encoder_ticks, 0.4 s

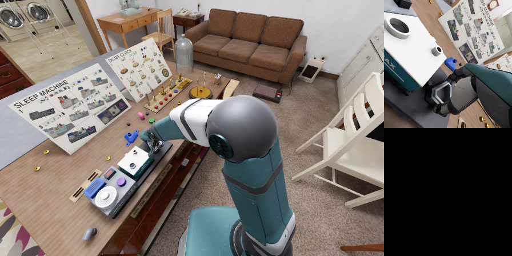R joints -51 23 115 4 -20, 406 424 42, 19 -9 -98, 40 92 -1, 61, tips 15 8 125, 21 84 126, 4 84 125. Torso joints 485. Base. Head 7 50. Camera 17 182 653, 64 8 -76, 12 -99 0
1473,2306,3358,2091,1822,61,15,8,125,21,84,126,4,84,125,485,0,0,2048,2125,2612

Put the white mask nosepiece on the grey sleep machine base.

1474,2312,3359,2084,1821,46,16,24,123,21,75,125,5,78,124,485,0,0,2048,2126,2612
